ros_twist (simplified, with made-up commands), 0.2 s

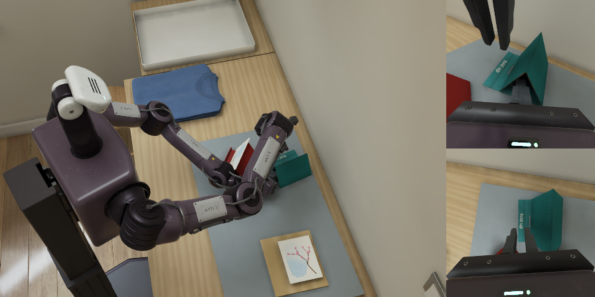R 659 -23 97, 33 11 -94, -6 -99 -14, 15. L 627 -72 24, 88 10 -47, 12 -99 1, 0. Base. Camera -68 -856 1544, 31 52 -79, 83 -56 -4

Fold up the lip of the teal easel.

right_twist: {linear: {x: -0.004, y: 0.100, z: -0.097}, angular: {x: -0.28, y: 0.04, z: -0.28}}
right_gripper: {position: 0.002}
left_twist: {linear: {x: 0.000, y: 0.002, z: 0.000}, angular: {x: 0.00, y: 0.00, z: 0.00}}
left_gripper: {position: 0.000}
cmd_vel: {linear: {x: 0.000, y: 0.000}, angular: {z: 0.00}}
